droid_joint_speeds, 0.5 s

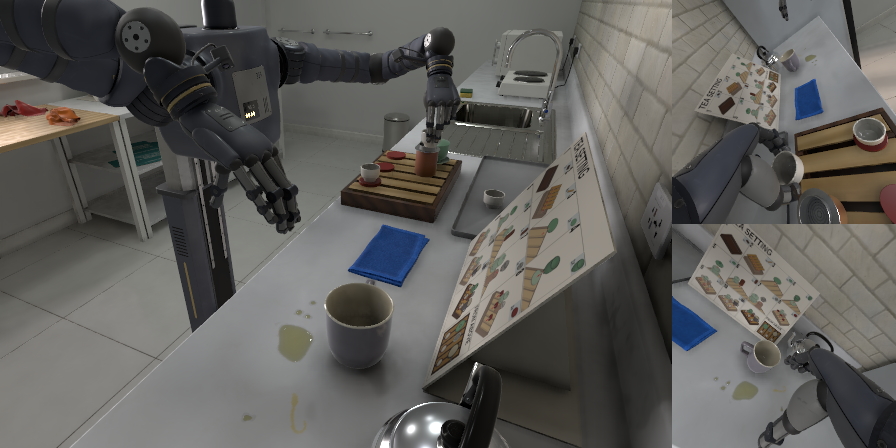R joints 34 123 -31 129 101 -45 26, 388 -412 1124, 0 0 -100, 100 0 0, 96, tips 15 -12 123, 21 106 124, 4 106 125, -13 107 122, -28 104 102. L joints 73 58 -59 107 100 -74 -23, 496 196 1074, 1 0 -100, -35 94 0, 42, tips 15 -18 124, 24 -74 125, 6 -75 126, -10 -41 57, -22 -41 51. Torso joints 716. Base. Camera 681 -808 1364, -35 80 -48, 92 40 0

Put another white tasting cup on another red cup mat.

[-0.01, 0.00, 0.01, -0.01, 0.01, -0.01, 0.00, 0.00, 0.000, 0.000, 0.000, 0.000, 0.000, 0.000, 0.000, 0.000, 0.000, 0.000, 0.000, 0.000, 0.000, 0.000, 0.000, -0.27, 0.74, 0.05, 0.66, 0.34, 0.25, -0.30, 0.71, 0.000, 0.000, 0.000, 0.000, 0.000, 0.000, 0.000, 0.000, 0.000, -0.002, -0.002, -0.002, 0.000, 0.000, 0.000, -0.003, 0.000, 0.000, 0.000]
